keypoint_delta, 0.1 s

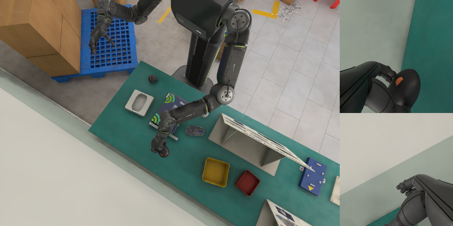R -320 644 533, 41 36 -83, -89 -3 -45, 81, tips 13 -10 103, 18 89 104, 3 90 105, -11 90 102, -24 88 86. L -56 912 92, 26 89 -38, 82 0 57, 50, tips 12 -10 104, 20 -74 105, 5 -73 105, -9 -35 47, -18 -35 43. Base. Camera 1776, -1 95 30, 100 1 0

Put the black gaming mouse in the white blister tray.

R500500500500500500500500500 L486473545478499476494499507t500484498i499507500m500509499r500500500l500500500 B500500500
